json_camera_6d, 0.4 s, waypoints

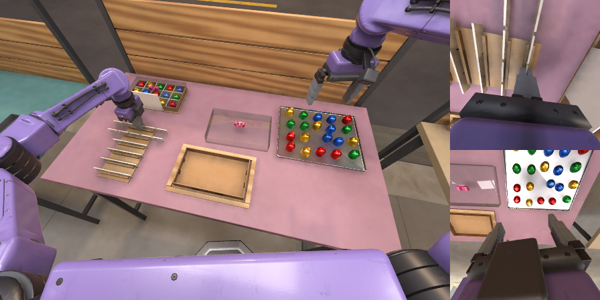R 288 -143 512, 0 53 85, 100 -3 2, 94. L -346 -100 750, -1 53 85, 22 -83 52, 2. Base. Head -2 58. Camera 1462, 0 -53 -85
{"right": {"position": [0.288, -0.143, 0.512], "rotation": [-0.034, -0.847, 0.530, 0.999, -0.029, 0.018], "gripper": 0.094}, "left": {"position": [-0.346, -0.100, 0.750], "rotation": [-0.976, -0.186, 0.110, 0.216, -0.826, 0.520], "gripper": 0.002}, "base": [0.000, 0.000, 0.000], "head": [-0.035, 1.011]}

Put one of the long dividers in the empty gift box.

{"right": {"position": [0.288, -0.143, 0.512], "rotation": [-0.035, -0.847, 0.530, 0.999, -0.029, 0.018], "gripper": 0.094}, "left": {"position": [-0.312, -0.111, 0.695], "rotation": [-0.976, -0.181, 0.117, 0.216, -0.829, 0.516], "gripper": 0.000}, "base": [0.000, 0.000, 0.000], "head": [-0.034, 1.010]}
